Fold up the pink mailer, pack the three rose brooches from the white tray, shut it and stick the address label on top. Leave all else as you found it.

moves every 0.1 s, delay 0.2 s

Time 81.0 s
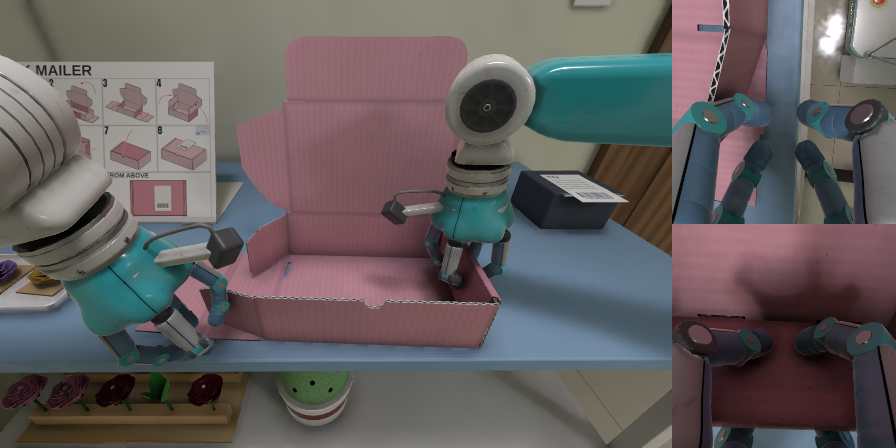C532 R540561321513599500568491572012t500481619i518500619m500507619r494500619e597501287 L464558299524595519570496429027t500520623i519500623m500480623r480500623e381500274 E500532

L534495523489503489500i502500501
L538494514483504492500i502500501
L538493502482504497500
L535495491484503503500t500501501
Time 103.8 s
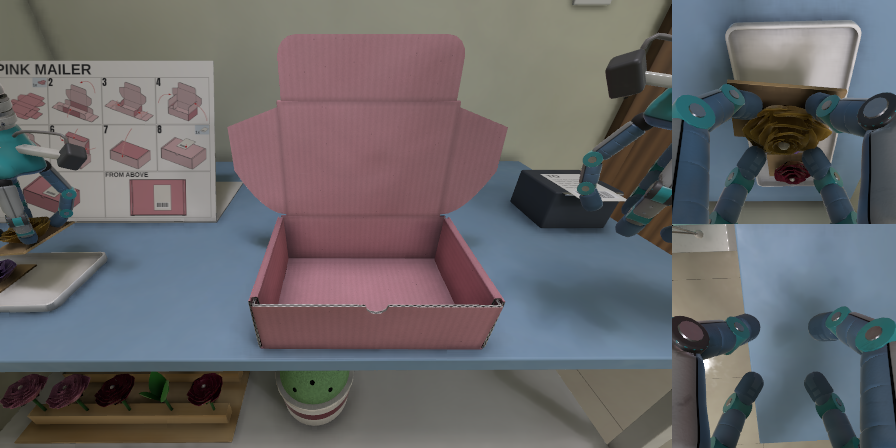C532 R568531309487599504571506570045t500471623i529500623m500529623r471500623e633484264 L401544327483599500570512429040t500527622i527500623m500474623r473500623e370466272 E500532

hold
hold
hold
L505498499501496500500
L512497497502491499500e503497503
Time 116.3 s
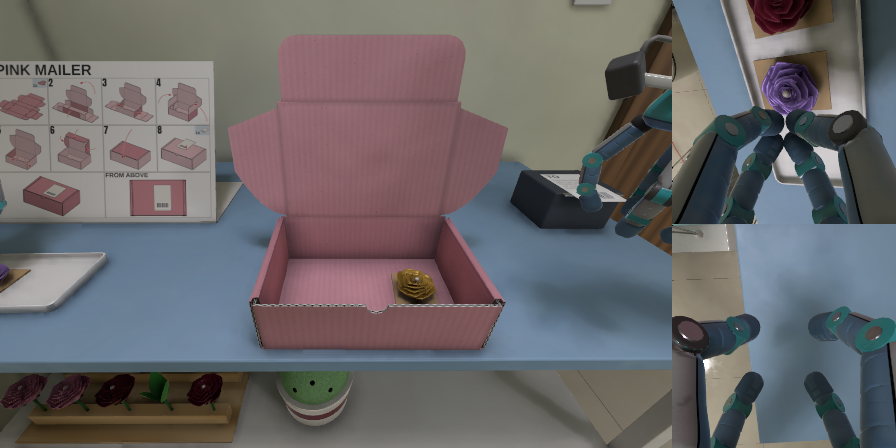C532 R568531309487599504571506570045t500471623i529500623m500529623r471500623e633484264 L380547326491596474445517582007t500510623i509500624m500491624r492500624e371476272 E500532

Lt500521500i523500499m500478499r476500499
Lt500524500i528500500m500472500r472500500
Lt500521500i523500500m500477500r477500500
Lm500485500
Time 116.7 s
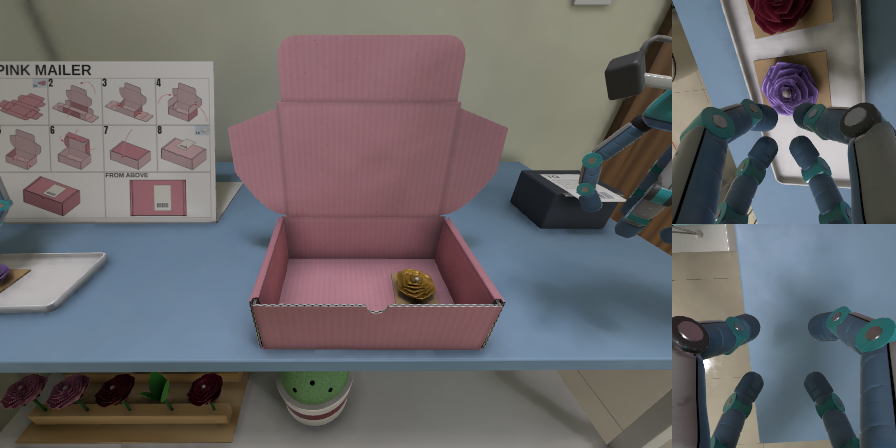C532 R568531309487599504571506570045t500471623i529500623m500529623r471500623e633484264 L380547326491596474445517582027t500521623i518500623m500481623r482500623e371476272 E500532

hold
hold
L500500499500499500500
L499505497501497501500
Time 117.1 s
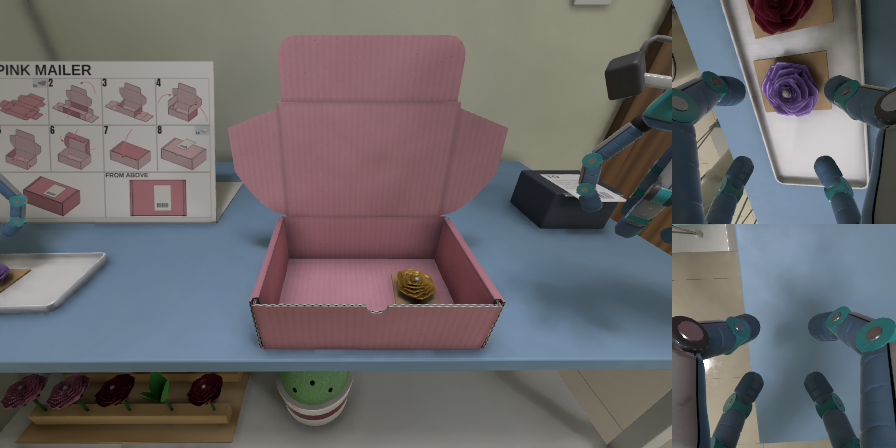C532 R568531309487599504571506570045t500471623i529500623m500529623r471500623e633484264 L380547326491596474445517582069t500542624i540500623m500460623r460500623e371476272 E500532

L498511494501494502500
L497517492502492502500
L498521492504492501500
L499523494506495499500
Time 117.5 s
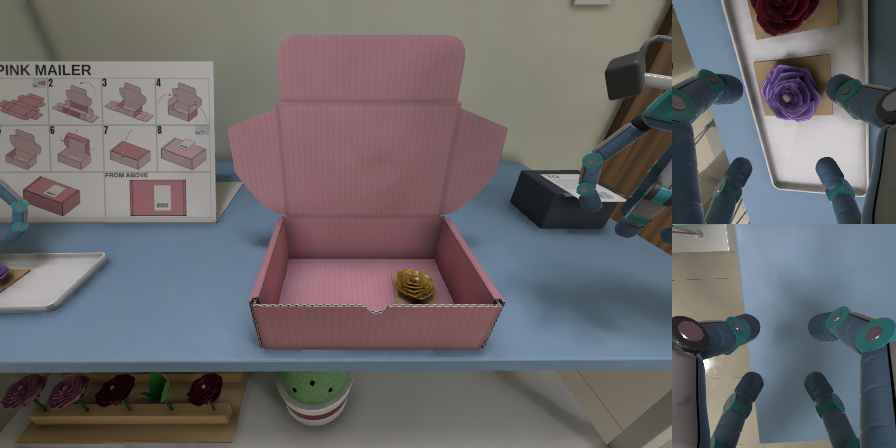C532 R568531309487599504571506570045t500471623i529500623m500529623r471500623e633484264 L380550325491596474441515579070t500542624i541500623m500459623r459500623e370477271 E500532

L500522497507498498500t500495500i495500500m500505500r505500500
L499517498505500498500
L499512498503500499500t500495500i495500500m500505500r505500500
L500506499t500494500i495500500m500505500r505500500
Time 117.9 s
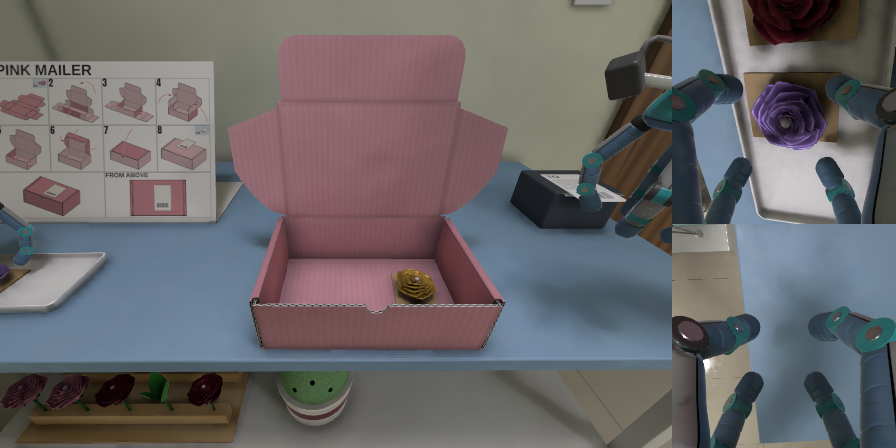C532 R568531309487599504571506570045t500471623i529500623m500529623r471500623e633484264 L379560323493598481435510575069t500541624i541500623m500459623r459500623e368481268 E500532

Lt500494500i495500500m500505500r505500500
Lt500494500i495500500m500505500r505500500
Lt500494500i495500500m500505500r505500500
Lt500494500i495500500m500505500r505500500
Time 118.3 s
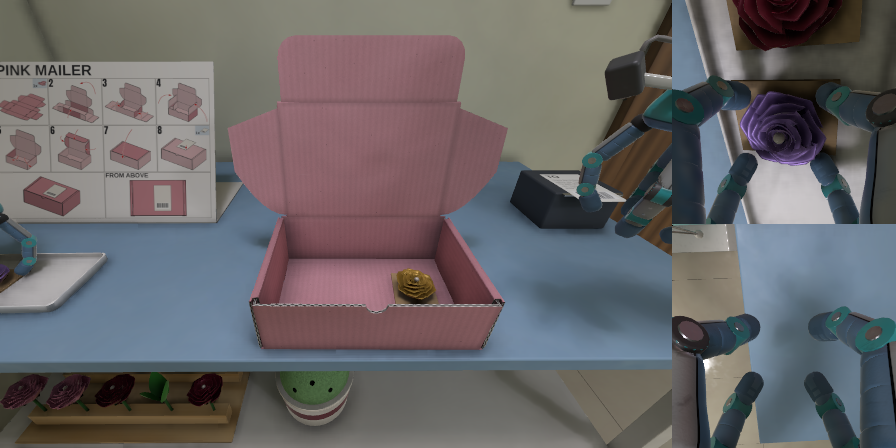C532 R568531309487599504571506570045t500471623i529500623m500529623r471500623e633484264 L379564323494598484435509575056t500534624i535500623m500465623r465500623e368482267 E500532

Lt500499500i499500500m500505500r505500500
Lt500500499m500501500r505500500
Li501500500r505500500
Lr505500500
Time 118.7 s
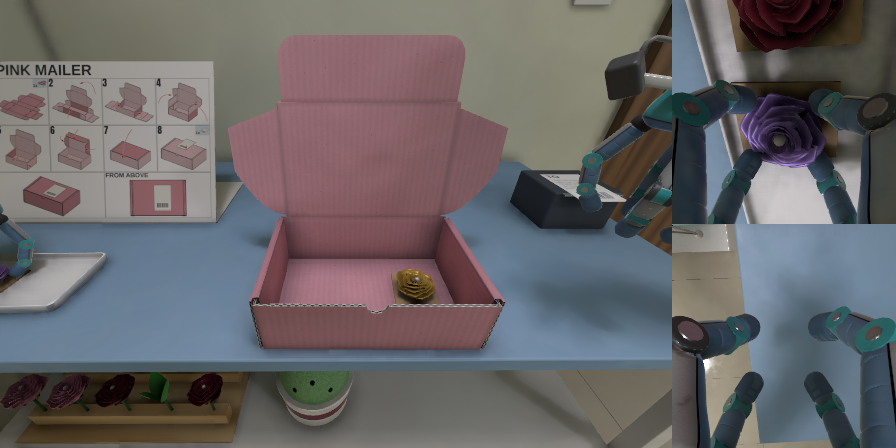C532 R568531309487599504571506570045t500471623i529500623m500529623r471500623e633484264 L379564323494598483435509575047t500530624i532500624m500469623r471500623e368482267 E500532

Lt500496499i496500499m500504499r503500499
Lt500492498i488500497m500511497r508500497
L500498500t500488496i482500494m500517494r514500494
L500494500t500488496i481500494m500518494r515500494
L500489500499500500500
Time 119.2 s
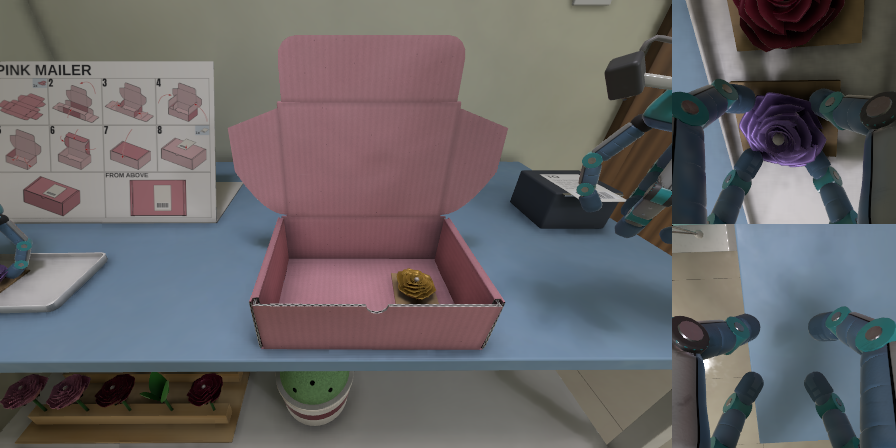C532 R568531309487599504571506570045t500471623i529500623m500529623r471500623e633484264 L379564323494598483435509575046t500530623i532500623m500470623r474500623e368482267 E500532

L501485500497500501500r513500495
L502482502496500502500
L504479503495500502500m501517493
L505477504494500502500
